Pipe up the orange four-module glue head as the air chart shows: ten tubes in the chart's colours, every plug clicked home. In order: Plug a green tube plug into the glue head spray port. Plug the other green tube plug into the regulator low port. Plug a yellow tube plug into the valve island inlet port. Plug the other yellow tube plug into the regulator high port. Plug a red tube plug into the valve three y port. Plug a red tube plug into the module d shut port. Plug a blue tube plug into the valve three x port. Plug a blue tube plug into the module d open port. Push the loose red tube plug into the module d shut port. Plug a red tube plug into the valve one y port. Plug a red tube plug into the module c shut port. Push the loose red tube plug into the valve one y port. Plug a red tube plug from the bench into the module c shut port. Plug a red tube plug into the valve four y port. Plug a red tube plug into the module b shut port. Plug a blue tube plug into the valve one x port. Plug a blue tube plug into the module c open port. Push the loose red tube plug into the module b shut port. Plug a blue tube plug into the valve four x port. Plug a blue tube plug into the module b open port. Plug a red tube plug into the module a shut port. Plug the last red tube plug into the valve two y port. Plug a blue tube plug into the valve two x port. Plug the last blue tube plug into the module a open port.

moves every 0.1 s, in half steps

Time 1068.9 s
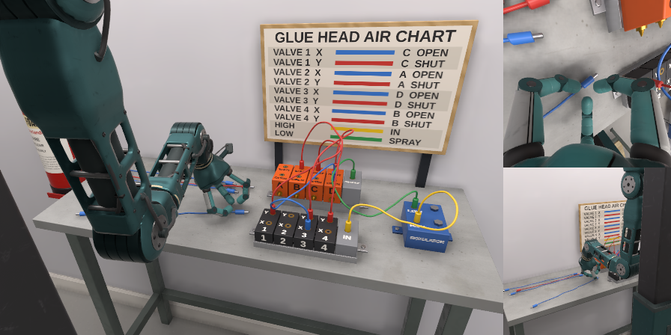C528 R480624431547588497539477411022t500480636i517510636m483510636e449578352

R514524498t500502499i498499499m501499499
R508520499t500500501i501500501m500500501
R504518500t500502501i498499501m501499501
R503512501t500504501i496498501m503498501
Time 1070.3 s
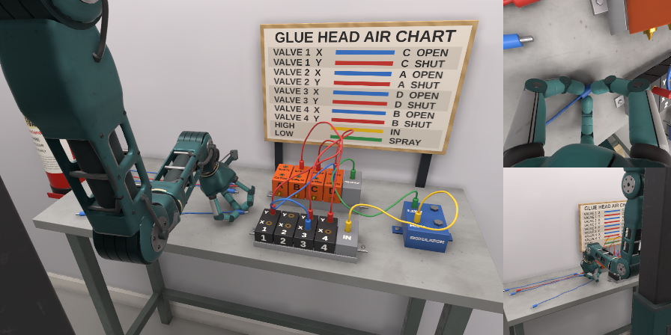C528 R483629431547588498540477411014t500486637i513508636m485509636e450578352

Rt500505497i493496496m506497497
R497512499
Ri496498499
Ri499499501
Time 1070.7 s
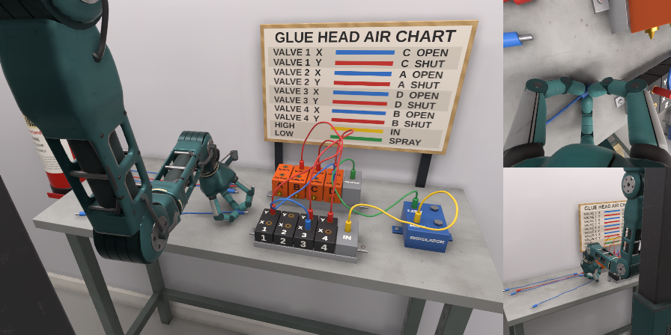C528 R483629430547588498540477411009t500487636i509505633m486508635e450578352

Ri500500502
Rt500504497
hold
R498508501
R498498501i501501503m505496497
R498484501m504496496
R501460497512504502500m505496496
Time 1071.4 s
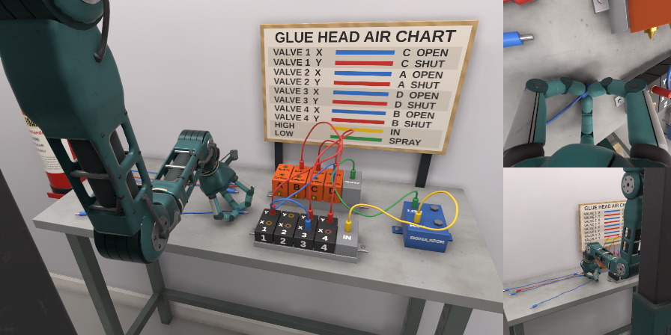C528 R483628431546589498540477411009t500488636i509505634m486508636e450578352

R504436494525508507500t500503497i502501502m503496497
R510410483541520520500m503496497
R517394473550530531500t500504497m503496496
R526402459550536542500i500500501m504495496
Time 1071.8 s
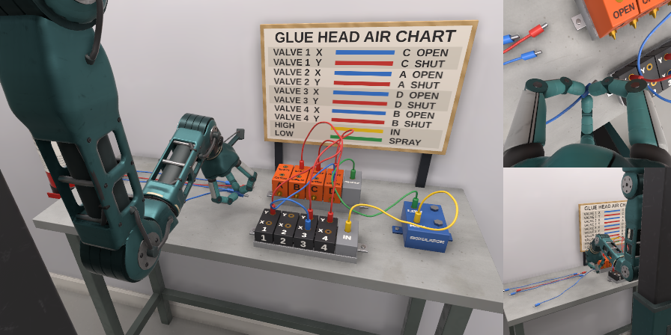C528 R485611428535592516529505404010t500487636i510506635m486508636e448578343

R531424450546540548500t500505497m505495496
R533458443536544554500m505495496
R534490440529546559500m505495495
R533520445524546562500m505495495
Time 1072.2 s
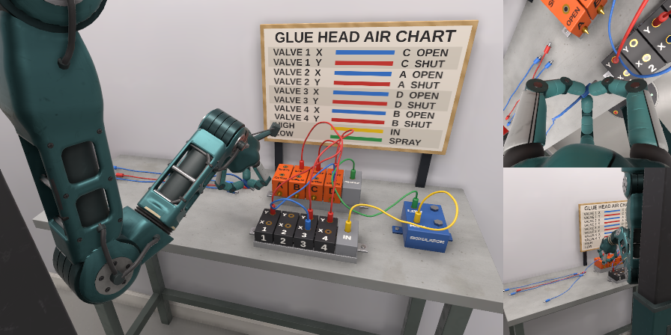C528 R490601417507593536491536407010t500488636i510506635m486508636e442578336

R534538451520544563500m505495495
R537546459520542563500t500504497i500500501m504495496
R541546468521540561500t500503498i501500501m503496497
R539534479517532547500m503496497
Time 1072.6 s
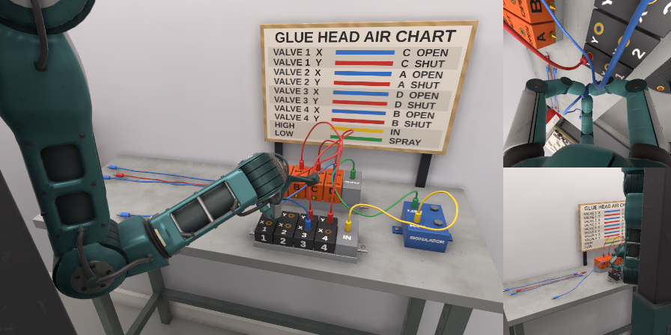C528 R497609409479583552447536423010t500488636i510506635m486508636e440578339

R533520491511520530500t500504497m504496497
R520510496506510515500t500504498i496498498
R508504499502504504500t500503498i497498498m504498498
hold
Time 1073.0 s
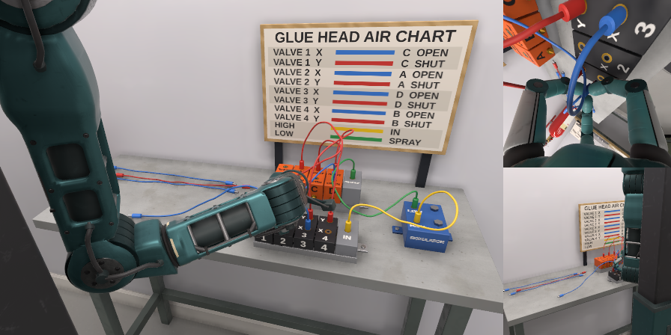C528 R501611408473576559435531430010t500488636i510506635m486508636e443578341

Rt500504498
hold
hold
R499506498495500498500
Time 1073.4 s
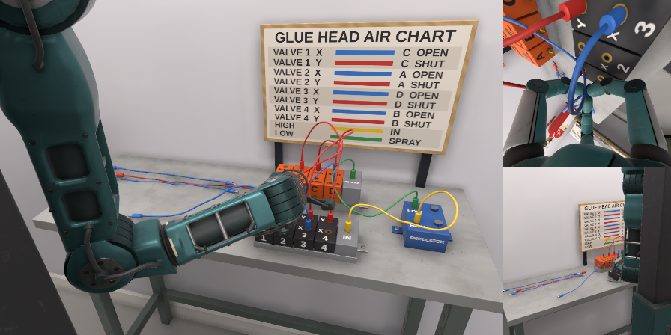C528 R501611408473576559436531430009t500488637i508505634m486508636e443578341

R498512496490500496500
R497514497491500493500
R496510500
R493506503
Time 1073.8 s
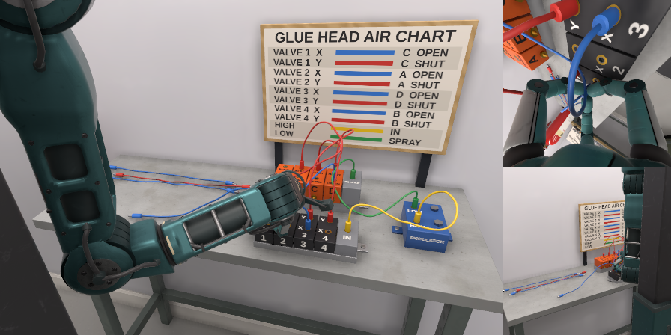C528 R501614407476580555437530429008t500488637i508505634m486508636e441578340

R493506503
R493506503
R494506502
R494506502t500504497i499499501m506497497
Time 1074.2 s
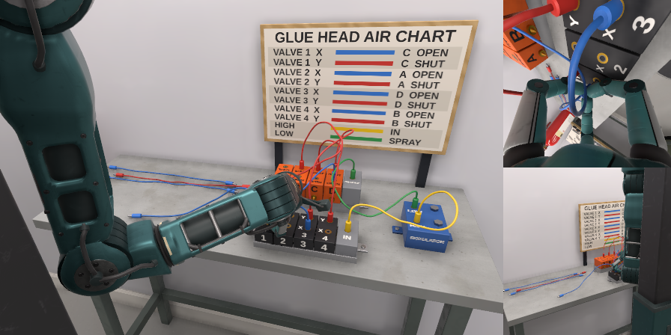C528 R500615408476580555437530429008t500488637i507504632m486508636e441578340

Rt500505497m506496496
R499504498i498499501m507496496
R504502494t500506496
R508502492498500501500
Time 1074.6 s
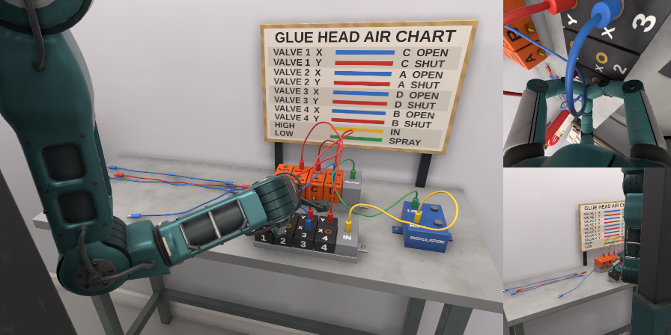C528 R500615408476580555437530429006t500488637i505503632m486508637e441578340

R507502491496500500500
R507502491495500498500
R507504491495500498500
R505504491493500499500
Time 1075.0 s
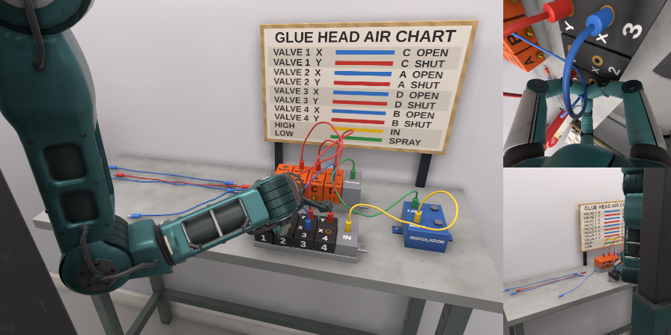C528 R501615406477582553437529428006t500488637i505503632m486508637e441578340

R503504492492500497500
R502504495
hold
R501504497497500499500
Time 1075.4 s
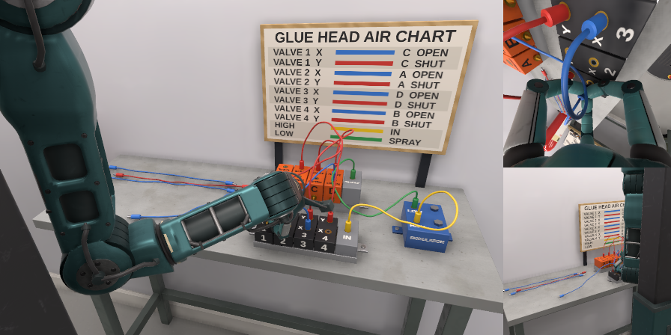C528 R501615405478584550437527427006t500488637i505503633m486508637e441578340

hold
hold
hold
R500504500498500501500
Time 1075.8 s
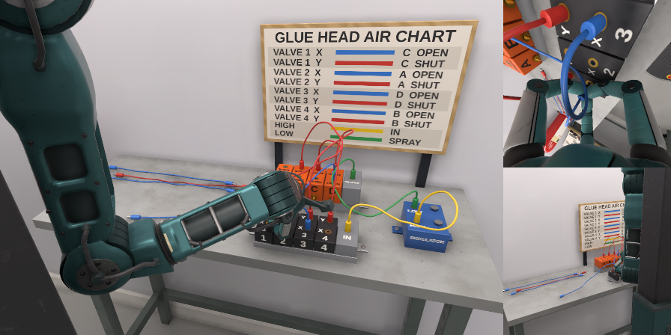C528 R502616405478584549437527427006t500488637i505503633m486508637e441578340

R498506501491502499500
R498508501481506495500
R498506501475506493500
R498504501476502490500m507496496
